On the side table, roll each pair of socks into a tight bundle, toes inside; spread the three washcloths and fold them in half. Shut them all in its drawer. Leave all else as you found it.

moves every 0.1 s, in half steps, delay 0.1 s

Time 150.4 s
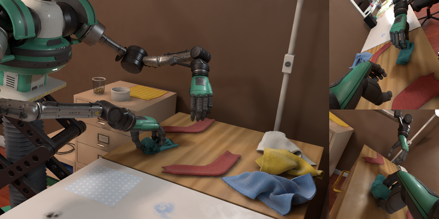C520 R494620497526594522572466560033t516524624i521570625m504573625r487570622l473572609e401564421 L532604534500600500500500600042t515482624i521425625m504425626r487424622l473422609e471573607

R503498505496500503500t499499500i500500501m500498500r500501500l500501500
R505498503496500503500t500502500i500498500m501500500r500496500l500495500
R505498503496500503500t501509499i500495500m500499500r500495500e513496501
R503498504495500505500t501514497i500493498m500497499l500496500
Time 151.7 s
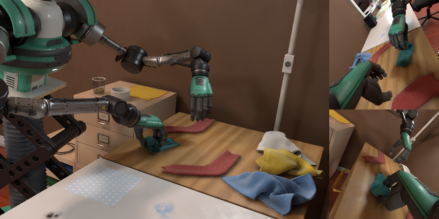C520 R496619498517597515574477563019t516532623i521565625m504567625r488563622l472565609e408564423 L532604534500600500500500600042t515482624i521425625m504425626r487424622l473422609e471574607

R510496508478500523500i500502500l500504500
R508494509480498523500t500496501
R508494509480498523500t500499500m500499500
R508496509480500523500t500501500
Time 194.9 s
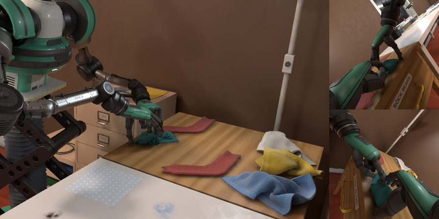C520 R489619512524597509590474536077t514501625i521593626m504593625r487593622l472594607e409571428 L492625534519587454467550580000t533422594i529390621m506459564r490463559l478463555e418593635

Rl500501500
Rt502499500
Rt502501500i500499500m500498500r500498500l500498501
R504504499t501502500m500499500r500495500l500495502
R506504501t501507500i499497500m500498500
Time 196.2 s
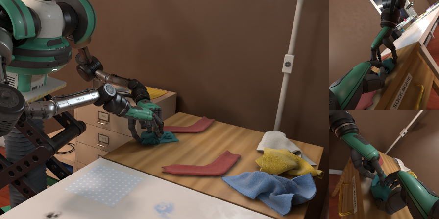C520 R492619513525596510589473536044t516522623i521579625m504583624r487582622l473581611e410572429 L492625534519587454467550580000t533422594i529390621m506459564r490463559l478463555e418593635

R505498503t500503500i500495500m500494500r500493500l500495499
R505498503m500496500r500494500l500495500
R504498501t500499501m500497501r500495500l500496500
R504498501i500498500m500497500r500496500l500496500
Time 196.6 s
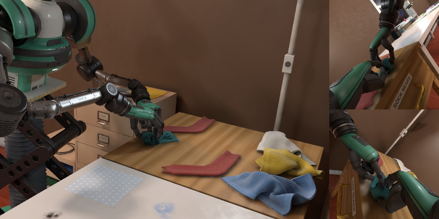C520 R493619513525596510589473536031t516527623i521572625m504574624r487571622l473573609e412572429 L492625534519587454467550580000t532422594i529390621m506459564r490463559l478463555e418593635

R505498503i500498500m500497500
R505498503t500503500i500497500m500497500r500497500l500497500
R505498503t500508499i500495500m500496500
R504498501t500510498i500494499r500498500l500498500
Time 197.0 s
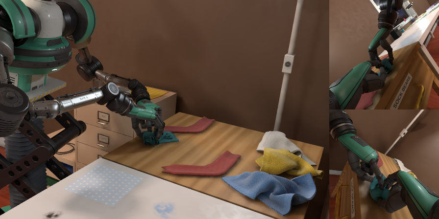C520 R494619514525596510589473536028t516527624i521569625m504570625r487567622l473569609e413572430 L492625534519587454467550580000t533422594i529390621m506459564r490463559l478463555e418593635

R506498501498500502500t500510497i500494499m500496499r500497500l500497500
R507496503497500505500t501508498i500495499m500496499r500496500l500496500
R505496503497500507500i500496499m500496499
R504498501497500505500t501506499l500498500
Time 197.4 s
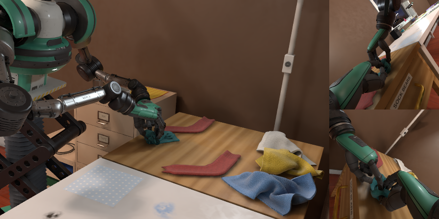C520 R495618514523597509590475536015t515535622i521564624m504566624r487564622l472566609e414572430 L492625534519587454467550580000t532422594i528390621m506459564r490463559l478463555e418593635

R502498502498500502500t501505499i500497500m500498500r500498500l500498500 Li501500501
Rt500503499i500499500
Rt500501500r500498500l500498500
Rt500499501i500500501m500499501r500498500
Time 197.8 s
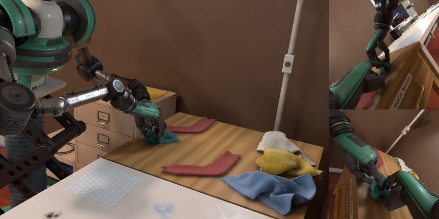C520 R495618514521598508590478536014t515534623i521562624m504564624r487561622l472563609e416571431 L492625534519586454467550580000t532422594i528390622m506459564r490463559l478463555e418593635

Rt500498501i500501501 L500500502
Rl500499500 L499494506
Rm500499500r500498500l500498500 L500488512i501500500
Rt501500500 L499484516
L500482518
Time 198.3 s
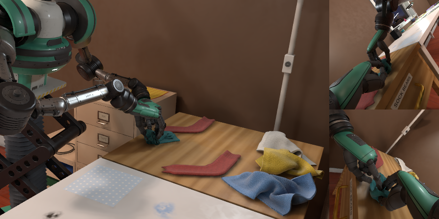C520 R495618514521598508590478537017t515532624i521563625m504563625r487559622l472561609e416571431 L492623535519587454467550580000t532422594i529390622m506459564r490463559l478463555e418591637

L500482520
L503480522
Rt500499500 L501480522i499500499
L501482522
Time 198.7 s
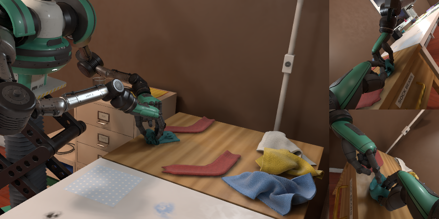C520 R495618514521598508590478536017t515531624i521563625m504563625r487559622l472560609e416571431 L492620539519587454467550580000t533422594i529390622m506459564r490463559l478463555e418589640

L500488512
L501494504
hold
hold
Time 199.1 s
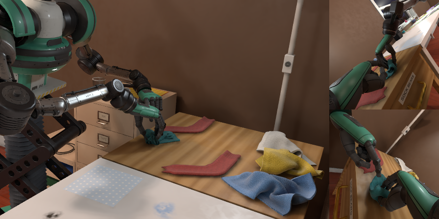C520 R495618514521598508590478536018t515530624i521563625m504563625r487559622l472560609e416571431 L492617542519587454468550580000t533422594i528390621m506459564r490463559l478463555e418586643

R504498501494500511500
R509498502491500524500i500501500m500501500r500501500l500502500
R511496504488500529500t500499500i500502500m500502500r500505500l500505500
R509498504488500529500t500498500r500507500l500507500
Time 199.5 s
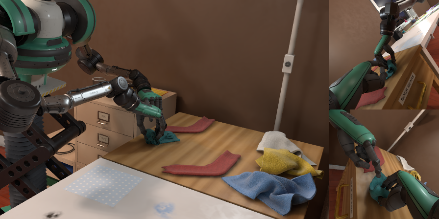C520 R496618514509599504592490537019t515530624i521564625m504564625r487559622l472561609e422569434 L492617542519587454468550580000t532422594i528390621m506459564r490463559l478463555e418586643

R509496504488500529500
R509496504487500527500
R509496504487500527500
R509498504490500529500e544480534
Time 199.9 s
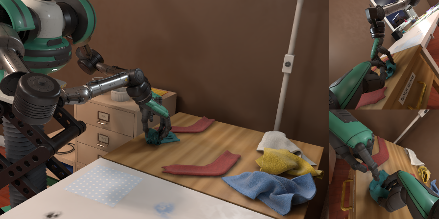C520 R497617515488599495592513537022t515528624i521565625m504565625r487566622l472568609e432565440 L492617542519587454468550580000t533422594i528390621m506459564r490463559l478463555e418586643

R509498504490500529500
R509498504487500527500i500501500r500499500l500499500
R509498504487500527500t500505500i500498500m500499500r500495500l500495500
R509500504487502527500t501510498i500495499m500497499
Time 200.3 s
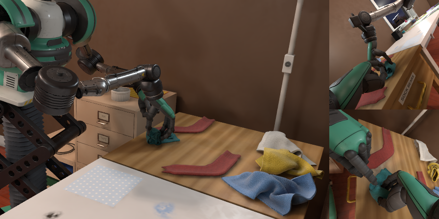C520 R498617516467594487587535535022t515528624i521566625m504565625r487565622l472567609e441562449 L492617542519587454468550580000t533422594i528390621m506459564r490463559l478463555e418586643

R509500502487502527500t501514496i500493498m500496498
R509500502487500527500t501510497m500496499r500497499l500497500
R509498504487500527500t500504499i500498500m500498500
R507500505487500527500t500501500
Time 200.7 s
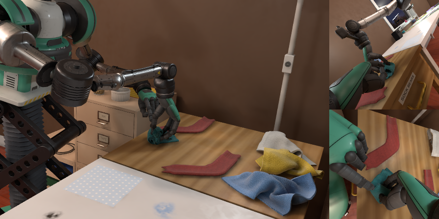C520 R499617516448583479577556531009t516537622i521561624m504562624r487560622l472562609e447559460 L492617542519587454468550580000t533422594i528390621m506459564r490463559l478463555e418586643

R507500503487500527500r500499500
R507498503489500525500t500500501i500499500r500498500l501499500
R505498503493500516500t500499500
Rt500499500m500499500l500499500
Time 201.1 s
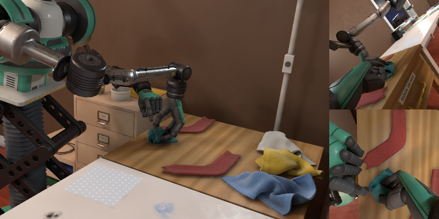C520 R500616517434571473566571526010t516536623i521561625m504561625r487559621l472561609e451558470 L492617542519587454468550580000t532422594i528390621m506459564r490463559l478463555e418586643

Rt500499500r500499500l500499500
Ri500500501l500499500
Rt500499501
hold
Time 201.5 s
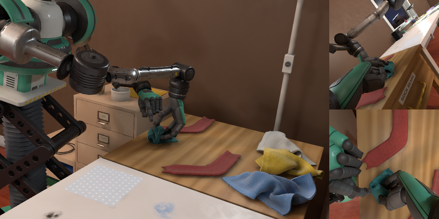C520 R500616517433569473564573525013t516533624i521562626m504561625r487557621l473559609e452557472 L492617542519587454468550580000t533422594i528390621m506459564r490463559l478463555e418586643

Rr500499500l500499500
Rr500498500
Rm500499501l500499500
Rl500499500
L501502496
Rt500502500i500499500m500499500l500499500 L503504487
Rr500499500 L507504482
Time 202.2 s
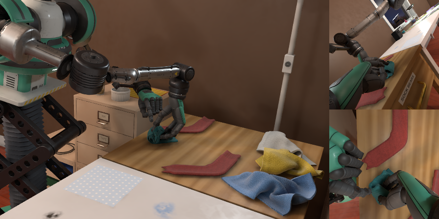C520 R500616517433569473564573525013t516532624i521561626m504560626r487556621l472557609e452557472 L493617541519587454468550580000t532422594i528390621m506459564r490463559l478463555e418587643

Rl500499500 L508504482
Ri500498500m500499500r500498500l500499500 L508504480
Rm500498500 L508504482
Ri500498499l500499500 L505508487
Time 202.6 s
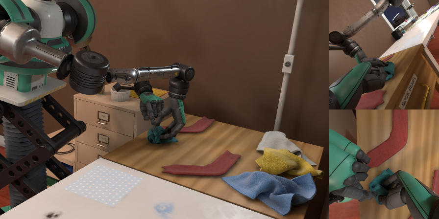C520 R500616517433569473564573525011t516533625i521560626m504559626r487554622l472556609e452557472 L495619537519587454467550580000t532422594i528390621m506459564r490463559l478463555e421590638

Rt499502499l500499500 L502514491
L499518496
L500518498
Rt500502500 L500518498
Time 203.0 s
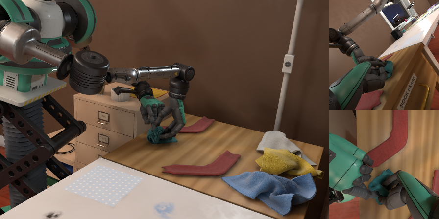C520 R500616517433569473564573525010t515534624i521560625m504558626r487554622l472555609e452557472 L495622536519587454467550580000t533422594i528390621m506459564r490463559l478463555e421591637

L502518498
L500514500
L500506500i500501501
hold
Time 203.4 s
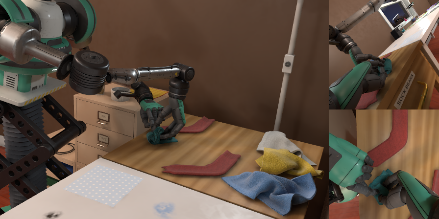C520 R500616517433569473564573525011t515534625i521561626m504559626r487554622l472555609e452557472 L495625535519586453467550580000t532422594i529389620m506459564r490463559l478463555e421592636

Li500503502
hold
hold
R500496500503500495500
R502494500504500491500t500501500m500500499r500502500l500503500 Li500503501
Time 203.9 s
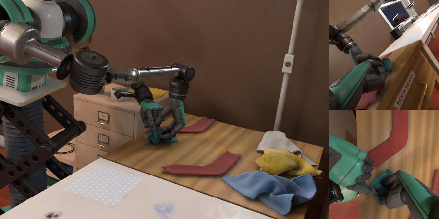C520 R500616517433569473564572526011t515534625i521562626m504559626r487554622l472555609e452557472 L495625535519586453468550580000t533422594i529389622m506459564r490463559l478463555e420592636

R502494500504500491500t500495500i500503500m500506500r500509500l500507500
R502496502504500491500t500498500i500499500m500503500r501508500l501507500
R502496500504500491500t499493500i500505500m500507500r501509500l500509500
R500496500506500489500t500498500i500501500m500501500r500504500l500505500 Li500501500
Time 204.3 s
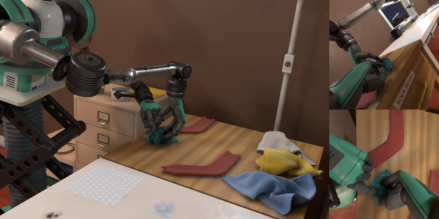C520 R501615517438575475569567528016t515531625i521563626m504563626r488561621l473562609e451558468 L495625535519586454467550580000t533422594i529391622m506459564r490463559l478463555e421592636

R502496498506500489500t500494500i500507499m500506500r500507500l500508500
R500496500504500489500t500499500i500501500m500501500r500502500l500503500 Li499500499
R498494500507500484500t500494500i500505500m500506500r500506500l500507500
R496490499509500476500t500498500i500501500m500501500r500502500l500502500 Li500498499
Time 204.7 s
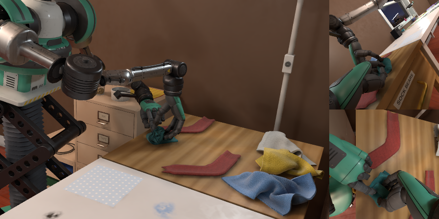C520 R502615517445581478575559530026t515527625i521568626m504567626r488567622l472569609e449558463 L495625535519587454467550580000t533422594i529392622m506459564r490463559l478463555e421592636

R495488497513500473500t500493500i500506500m500506500r500507500l500506500e476502446
R493486497513500473500t500499500i500501500m500501500r500501500l500501500
R493488497513500473500t500494500i500505500m500506500r500506500l500506500
R494490499513500473500t500499500i500501500m500501500r500501500l500501500
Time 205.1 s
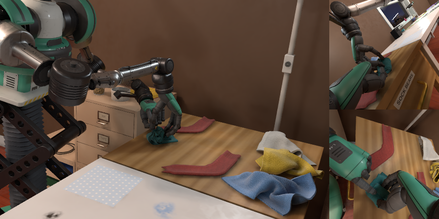C520 R501613517463592485585540534035t515522625i521572626m504572626r488572622l472574609e444559453 L495625535519587454467550580000t532422594i529390621m506459564r490463559l478463555e421592636

R489494496511500473500t500496500i500503500m500503500r500503500l500503500
R485496495511500473500t500499500i500501500
R482500493511498475500r500501500
R484500493511498475500i500499500m501500500r500499500l500499500
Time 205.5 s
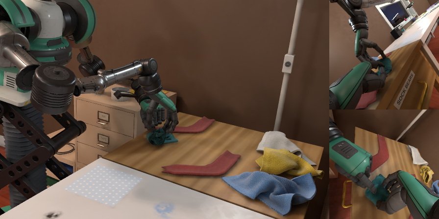C520 R500612516483598493591518536041t515519625i521575626m503575626r488576622l472577610e437562443 L495625535519587454467550580000t532422594i529390621m506459564r490463559l478463555e421592636

R485500495511500475500r500499500l500499500
R485500495511500475500t500501500m500499500r500499500
R482500493511500475500
R482502493511500473500t500502500i500498500r500498500l500498500
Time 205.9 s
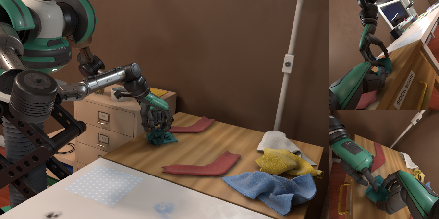C520 R497612515504600501593495537040t515520625i521574626m504574626r488575622l472577610e425565434 L495625535519587454467550580000t532422594i529390621m506459564r490463559l478463555e421592636

R485502495511500473500i500499500m500498500r500499500l500499500
R485502495511500475500i500498500r500497500l500499500
R484500493511500475500i500499500r500499500l500499500
R484502493511500475500
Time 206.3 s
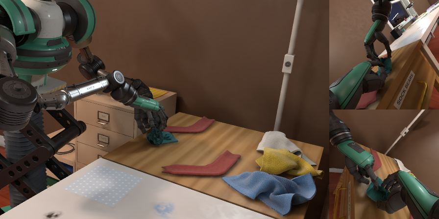C520 R494612514524597509590474536036t515521625i521572626m504573626r488572622l472575610e415569429 L495625535519587454467550580000t533422594i529390621m506459564r490463559l478463555e421592636

R487508497511500475500
R489512498510500478500
R493516497508500480500
R494516499510500480500e463518500
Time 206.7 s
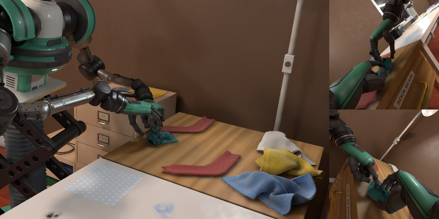C520 R493613513538591515585459534036t515521625i521572626m504573626r488572622l472575610e407572427 L495625535519587454467550580000t532422594i529390621m506459564r490463559l478463555e421592636

R493516497510500480500
R493516497508500480500
R493516497508500478500
R494514499508500480500
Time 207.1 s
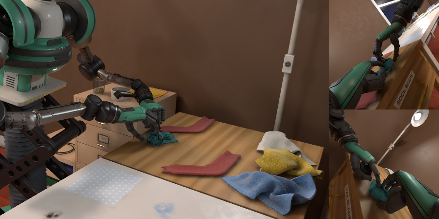C520 R492617513553582521576443531036t515521625i521572626m504573626r488572622l472575610e396578429 L495625535519587454467550580000t533422594i529390621m506459564r490463559l478463555e421592636

R496510499505500487500
hold
hold
Li500500501
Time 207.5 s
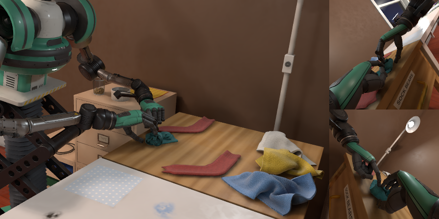C520 R491618513558578523572437529036t515522625i521572626m504573626r488572622l472575610e392581430 L495625535519587454467550580000t533422594i529391621m506459564r490463559l478463555e421592636

Rt500501500i500499500m500499500r500498500l500498500
Rt500505499i500496499m500498499r500493500l500493500
R502502502502500498500t501509498i500494499m500496499
R505504503503500495500t501513497i500492498m500495498
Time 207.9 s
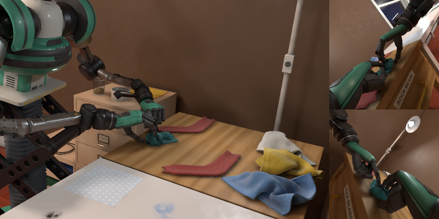C520 R492618513558578523572437529028t515526624i521568625m504571625r488567622l472569610e392582431 L495625535519587454467550580000t533422594i529391622m506459564r490463559l478463555e421592636

R502504502503500493500t501508498i500496499m500497499r500498500l501498500 Li500498499
R500502502501500494500t499497502i500500501m500497501r500501500l501501500 Li500498499
R502500502501500496500t499496502i500501501m500500501r500498500l500498500 Li500500499
R505502503503500495500t500503500i500498500m500498500l500497500 Li500499499
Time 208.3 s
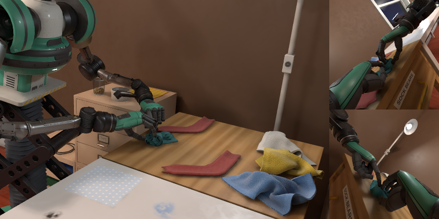C520 R492619513561575524570434528021t515530623i521564625m504568625r488566622l473568610e390584432 L495625535519587454467550580000t533422594i528390622m506459564r490463559l478463555e421592636

R504504501503500495500t501513497i500494499m500495499r500495500l500495500 Li501500500
R504502501
R502500502500500498500i500495499m500496499r500497500l500497500
R502500502t500505498i500496499m500496499r500497500l500497500
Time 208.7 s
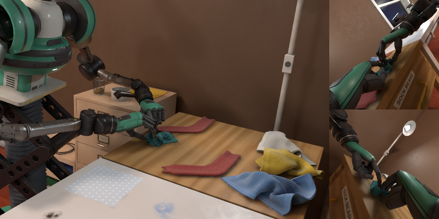C520 R493619513563573525568432527008t516539622i521559624m504564625r488561622l473563610e389585434 L495625535519587454467550580000t532422594i529390622m506459564r490463559l478463555e421592636

R502502502t500505498
R504500501r500498500
R504500501m500497500l500499500 Li500499499
Rt501505499i500497500r500499500 Li501499499
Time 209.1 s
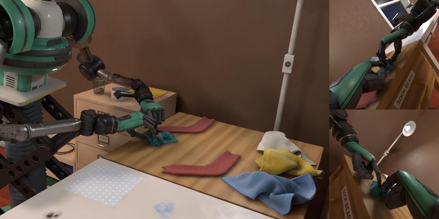C520 R494619514564573525568432527006t516540622i521558624m504562625r488558622l472560610e389586434 L495625535519587454467550580000t533422594i528391622m506459564r490463559l478463555e421592636

hold
Rt501506498i500496499m501497499r500499500l500499500
Rt500507498m501496499r500498500l500498500
Rt500505499m500497499 L498498500
Rt500504499i500497499 L499492506i502498499
Ri500498500r500499500 L499488513
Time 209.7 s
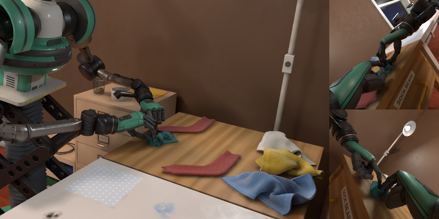C520 R494619514564573525568432527005t516539623i521557624m504561625r488556622l472558610e390586434 L495625536519587454467550580000t533422594i528391621m506459564r490463559l478463555e420592636

Rt500502499l500499500 L499486515i501499500
Rt500501500i499499500m500498500 L499486516i500500501
Rt500500501r500499500 L502484520i499501501
Rt500499501i499500500m500499500 L505484523e497490513
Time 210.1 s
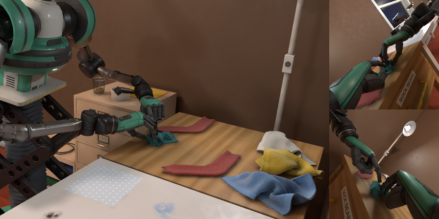C520 R494619514564573525568432528006t516538623i521557625m504561625r488555622l472557610e390586434 L495621540519587454467550580000t532422594i529389621m506459564r490463559l478463555e420589640

Rr500499500l500499500 L505482523
Ri501500500m500498499r500499500 L505484523
Rt499499500 L507484523
Rm500499500 L507484523
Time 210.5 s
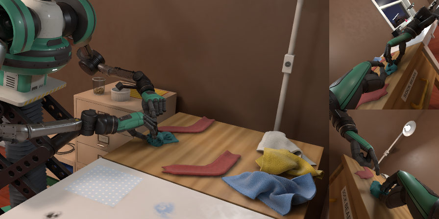C520 R494619514564573525568432528007t516537624i521557625m503561625r488554622l472556610e390586434 L496618545519587454468550580000t532422594i529390622m506459564r490463559l478463555e419586643

L503490514
Rt500499500
L500498500
hold
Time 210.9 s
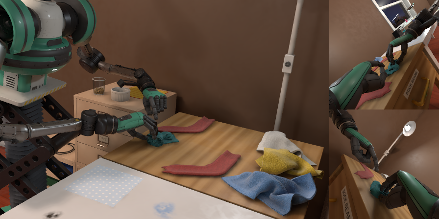C520 R494619514564573525568432528008t516536624i521557625m503561626r488554622l472556610e390586434 L496616546519587454468550580000t533422594i529390622m506459564r490463559l478463555e419585644

hold
hold
R505496503496500509500i500501501
R507492505492500520500
R509492504491500524500
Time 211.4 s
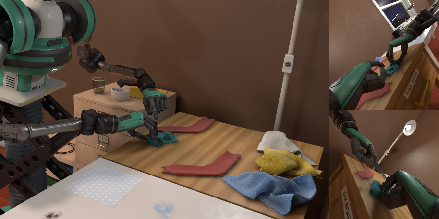C520 R494619514562575525569434528009t516535624i521558625m503561626r488554622l472556610e392585433 L496616546519587454468550580000t533422594i529390622m506459564r490463559l478463555e419585644

R507492505491500524500
R507492503489500525500
R507492503489500525500 L500500500
R509492504491500524500
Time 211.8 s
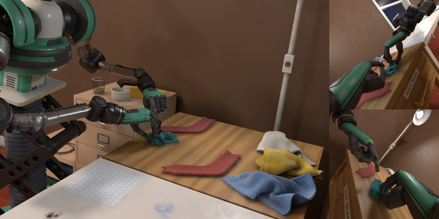C520 R495618515545587518581451533009t516535624i521558626m503560625r488554622l472556610e405576430 L496616546519587454468550580000t533422594i529390622m506459564r490463559l478463555e419585644

R509492506491500524500
R509492504489500525500
R509492504489500525500e550468506
R509492504491500524500r500501500l500501500
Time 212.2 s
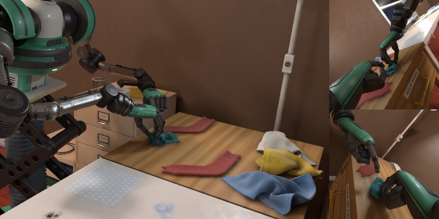C520 R497616515529595511588469535009t516535624i521558626m503560625r488554622l472556610e416570431 L497616546519587454468550580000t533422594i529390622m506459564r490463559l478463555e419585644

R509492504491500524500t499499501i500501500r500504500l500504500
R509494504489500525500i500502500r500506500l500506500
R511494506489500527500t499499500
R513494505489500527500
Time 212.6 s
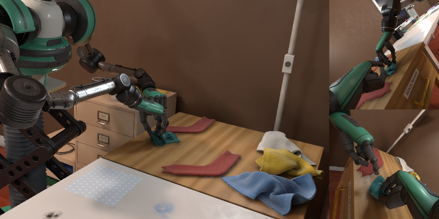C520 R498615516511599504592488537011t515534625i521559626m503560625r488559622l472561610e425566434 L497616546519587454468550580000t533422594i529390622m506459564r490463559l478463555e419585644

R515494505489500527500
R515494505489500525500
R513494505489500525500
R513496505489500527500
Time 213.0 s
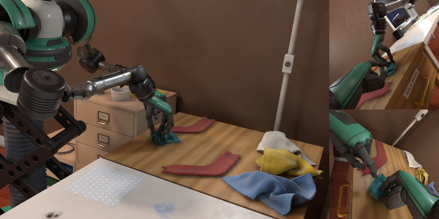C520 R500614517491600496592510537011t515534624i521560626m503560625r488560622l472562610e434562441 L497616546519587454468550580000t532422594i529390622m506459564r490463559l478463555e419585644

R513496505489500527500r500501500l500501500
R513496505489500525500
R513496505488500523500
R509496502493500514500
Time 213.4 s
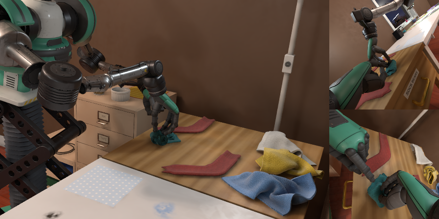C520 R502614518472595488588531536011t515534624i521560626m504560625r488561622l472563610e442559450 L497616546519587454468550580000t532422594i529390622m506459564r490463559l478463555e419585644

hold
hold
hold
R507502503496500511500
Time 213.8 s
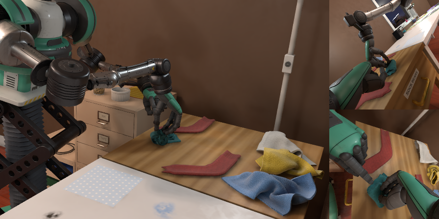C520 R503613518468594487587535535011t515534624i521560626m504560625r488561622l472563610e443559451 L497616546519587454468550580000t533422594i529390622m506459564r490463559l478463555e419585644

R511504506492502520500
R514504507490500522500
R513506505488500523500
R511504506488500523500
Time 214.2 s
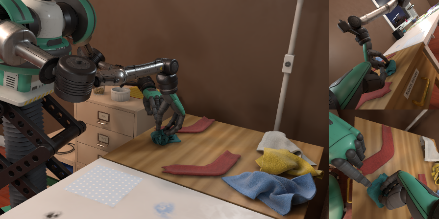C520 R505614519455587482581549533011t515534624i521560626m504560625r488561622l472563610e448557461 L497616546519587454468550580000t533422594i529390622m506459564r490463559l478463555e419585644

R511504506490500522500
R513504505490500522500
R513506505490500522500t500499500m500501500
R511506506488500523500e519474582
